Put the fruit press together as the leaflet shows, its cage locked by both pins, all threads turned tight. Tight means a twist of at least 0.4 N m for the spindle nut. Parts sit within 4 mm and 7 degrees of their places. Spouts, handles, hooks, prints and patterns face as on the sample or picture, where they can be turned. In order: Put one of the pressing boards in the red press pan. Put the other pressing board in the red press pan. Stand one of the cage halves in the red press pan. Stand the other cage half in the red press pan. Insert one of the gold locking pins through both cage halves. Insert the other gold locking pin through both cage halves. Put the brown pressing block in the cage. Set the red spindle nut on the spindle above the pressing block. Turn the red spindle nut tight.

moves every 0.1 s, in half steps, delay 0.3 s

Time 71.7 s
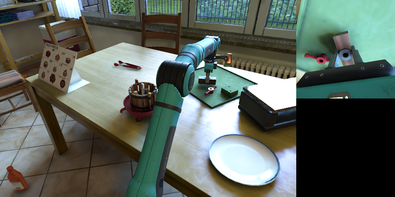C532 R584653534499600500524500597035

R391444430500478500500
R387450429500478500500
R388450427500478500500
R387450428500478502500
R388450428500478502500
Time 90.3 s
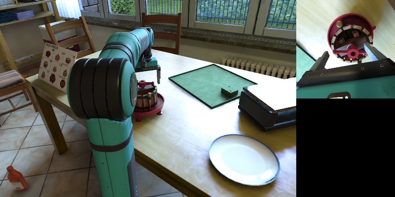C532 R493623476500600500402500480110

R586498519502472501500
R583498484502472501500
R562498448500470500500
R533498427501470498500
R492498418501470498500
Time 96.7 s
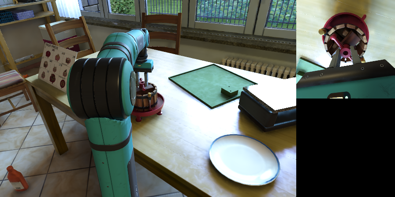C532 R488624474500600500403500524029

R500506500500526500500
hold
hold
hold
R502506499502512499500
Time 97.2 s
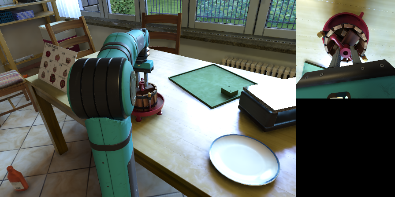C532 R488624474500600500406500535029

R502506499502522499500
R502506499502520499500
R502506499500512500500
hold
hold
hold
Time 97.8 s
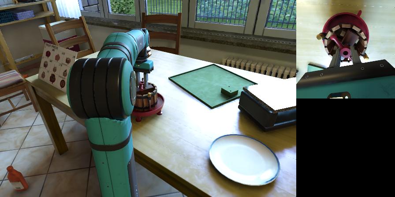C532 R488624474500600500410500544029

R502506499500508500500
R502506499500510500500
R502506499500510500500
hold
hold
hold
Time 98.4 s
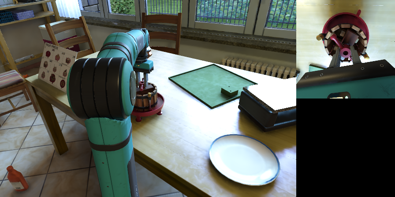C532 R488624474500600500411500546029

R502500499
R502498499502502499540
R502496499502502499540
R499496498500502500533
R498494496
R498492496
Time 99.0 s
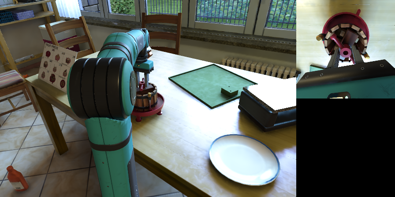C532 R489624474500600500412500547048

R498472496
R498446496
R499412498
R501388497
R501382497
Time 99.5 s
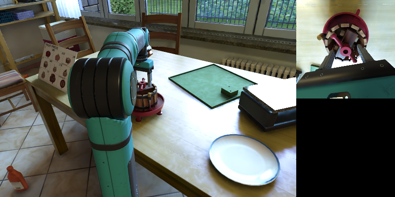C532 R488622474500600500412500548071

R501390497500500500540
R499416498
R499442498
R498468496
hold
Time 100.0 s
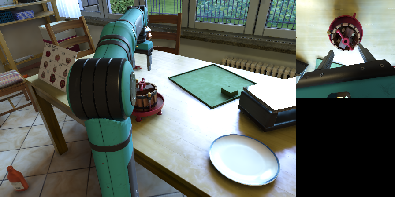C532 R488599474500600500412500548087

hold
hold
hold
hold
hold
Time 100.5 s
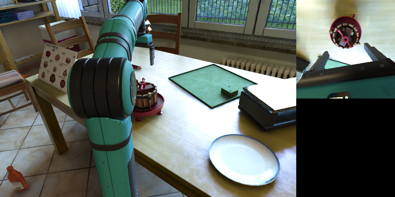C532 R488594474500600500412500548110

hold
hold
hold
hold
hold
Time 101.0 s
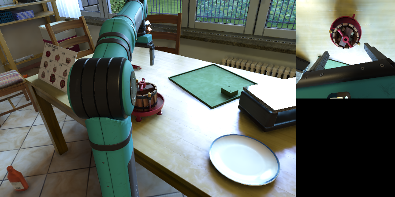C532 R488594474500600500412500548110

done
